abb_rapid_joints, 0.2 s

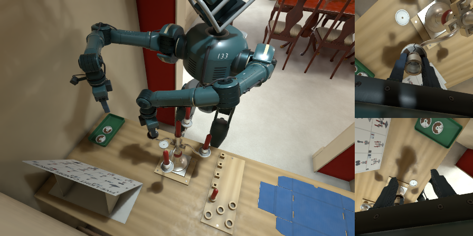R joints 110 65 -98 103 -80 98 85, 437 -339 362, 0 -1 -100, -74 -67 1, 66. L joints 101 -14 -110 71 -72 75 37, 408 -138 236, 0 4 -100, 70 72 3, 30. Torso joints 444. Base. Camera 840 176 961, -59 -26 -77, -41 91 1
T_ROB_R: MoveAbsJ [109.5,65.3,-98.0,102.5,-80.2,98.1,85.3], vmax, fine, tool0;
T_ROB_R: g_MoveTo 66.3;
T_ROB_L: MoveAbsJ [101.0,-14.3,-110.1,71.1,-72.2,74.8,36.7], vmax, fine, tool0;
T_ROB_L: g_MoveTo 30.1;
Set_torso [443.6];
Set_base [0.0,0.0,0.0];

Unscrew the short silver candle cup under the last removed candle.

T_ROB_L: MoveAbsJ [102.9,-15.0,-112.1,71.2,-69.6,73.2,66.6], vmax, fine, tool0;
T_ROB_L: g_MoveTo 20.7;
Set_base [0.1,-0.1,0.0];
